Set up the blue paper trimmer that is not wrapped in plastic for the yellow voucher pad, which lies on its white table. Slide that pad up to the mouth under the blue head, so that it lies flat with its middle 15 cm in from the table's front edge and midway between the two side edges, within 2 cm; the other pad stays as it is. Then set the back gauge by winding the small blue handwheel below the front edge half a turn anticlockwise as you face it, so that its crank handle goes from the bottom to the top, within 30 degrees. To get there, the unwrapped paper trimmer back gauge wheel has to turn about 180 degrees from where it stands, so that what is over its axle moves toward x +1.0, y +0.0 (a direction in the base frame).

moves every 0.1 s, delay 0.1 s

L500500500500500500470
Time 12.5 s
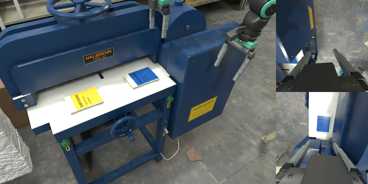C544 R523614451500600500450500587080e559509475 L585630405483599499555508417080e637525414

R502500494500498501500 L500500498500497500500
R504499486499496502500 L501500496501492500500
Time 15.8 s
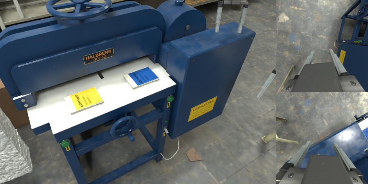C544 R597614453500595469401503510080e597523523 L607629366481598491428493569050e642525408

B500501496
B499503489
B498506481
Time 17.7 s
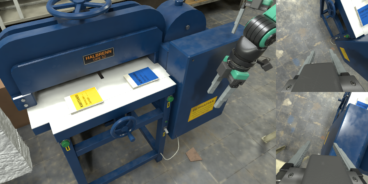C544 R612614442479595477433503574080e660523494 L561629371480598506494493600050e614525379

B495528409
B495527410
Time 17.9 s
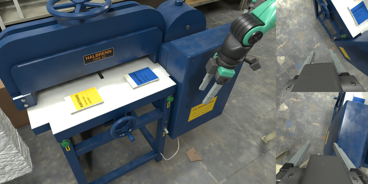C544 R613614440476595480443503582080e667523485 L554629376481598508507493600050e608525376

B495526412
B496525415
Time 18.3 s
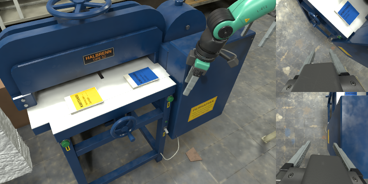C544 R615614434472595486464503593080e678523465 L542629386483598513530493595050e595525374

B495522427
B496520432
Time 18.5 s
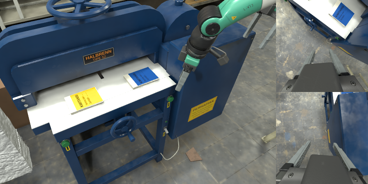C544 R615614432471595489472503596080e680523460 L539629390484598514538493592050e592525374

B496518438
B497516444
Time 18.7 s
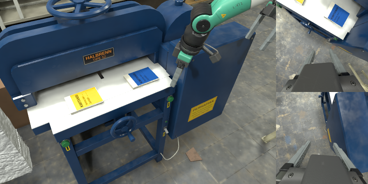C544 R616614429470595492483503598080e684523448 L535629396486598516548493588050e584525374

B497514450
B497513457
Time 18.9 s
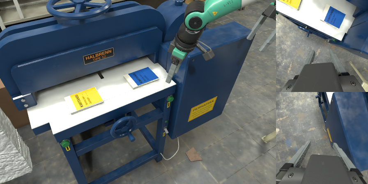C544 R616614428469595494488503599080e685523444 L533629399487598516553493585050e582525374

B497511465
B498508473
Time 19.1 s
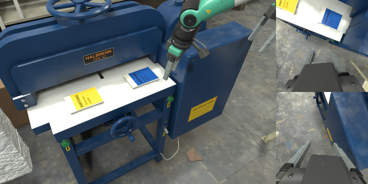C544 R615614426469595496495503600080e685523436 L531629403488598517558493581050e578525375

B499506480
B499504487
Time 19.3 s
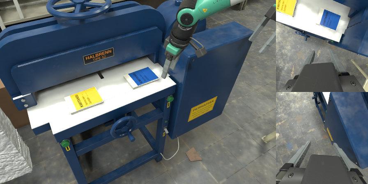C544 R615614425469595497498503600080e686523434 L531629405489598518560493579050e577525376

hold
hold
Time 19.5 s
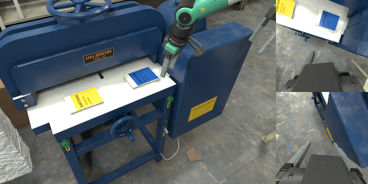C544 R615614425469595497499503600080e686523432 L530629406489598518562493578050e575525376

hold
hold
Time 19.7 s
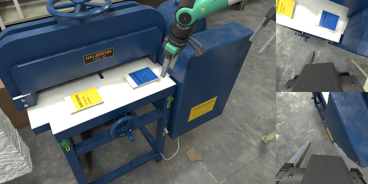C544 R615614425469595497499503600080e686523432 L530629406489598518561493579050e575525376

L491497502500499501500
L481494505501499502500
L466488508502497504500
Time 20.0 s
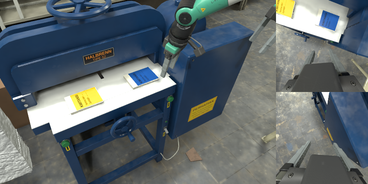C544 R615614425469595497499503600080e686523432 L530629406489598518561493579050e575525376

L454484510502496505500
L442478511503495506500
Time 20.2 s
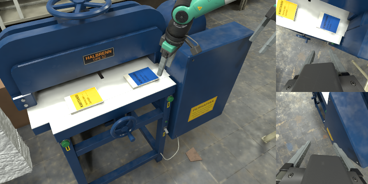C544 R615614425469595497499503600080e686523432 L524627407486597519560493579050e572524377

L431472511503494507500
L425467509503494508500
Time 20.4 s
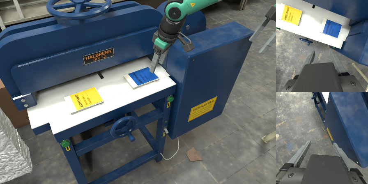C544 R615614425469595497499503600080e686523432 L515624409483596520558494581050e566523379

L423463507503493508500
L423460503503493509500
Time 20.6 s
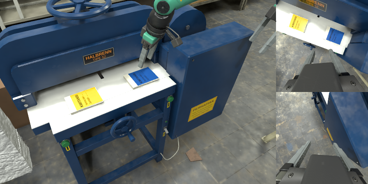C544 R615614425469595497499503600080e686523432 L506620410479596521556494582050e563522380

L423457500503493509500
L424455497503493509500
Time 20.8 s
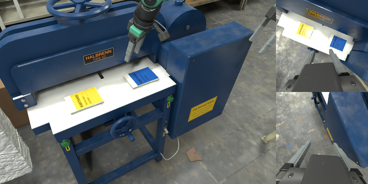C544 R615614425469595497499503600080e686523432 L491612411473594522553496585050e554519382

L425453494503493509500
L427450491502493509500
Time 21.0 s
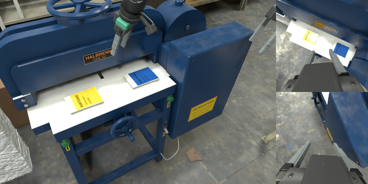C544 R615614425469595497499503600080e686523432 L479605411467592522550497587050e547515382

L430449488502493509500
L437451486501494508500
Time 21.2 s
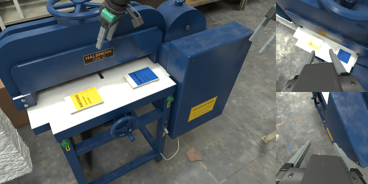C544 R615614425469595497499503600080e686523432 L468597409462590522546498589050e541512382

L445455486502495507500
L458464488501496505500
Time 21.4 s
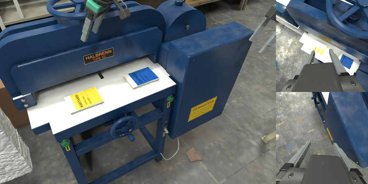C544 R615614425469595497499503600080e686523432 L457590407458588521544499590050e536508382

L470473491501497504500
L483484494
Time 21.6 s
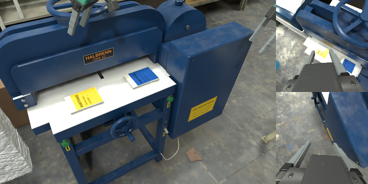C544 R615614425469595497499503600080e686523432 L451584405455587521542499591050e533505381

hold
L497497499
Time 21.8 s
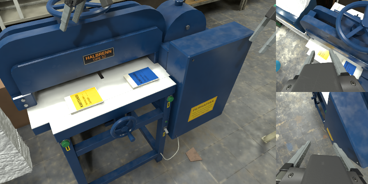C544 R615614425469595497499503600080e686523432 L448581404454586521541500591050e532504381

hold
hold
